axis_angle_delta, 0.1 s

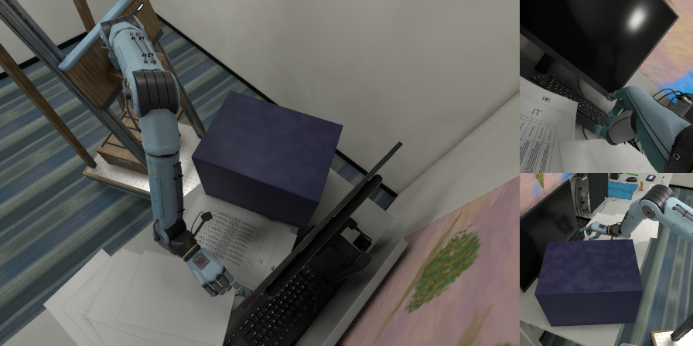R 783 -646 80, 60 -28 -75, 69 -31 66, 35, tips 21 25 125, 21 106 124, 5 45 116, -11 44 112, -23 46 102. Camera 878 -707 946, -13 45 -89, 95 30 2

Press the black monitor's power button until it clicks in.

position: 1.0 -0.5 -0.1; rotation: -0.55 -0.42 -0.72 0.1; gripper: 3.5; thumb: -0.1 0.0 -0.1; index: 0.0 0.0 0.0; middle: 0.0 0.0 0.0; ring: 0.0 0.0 0.0; little: 0.1 0.0 0.1
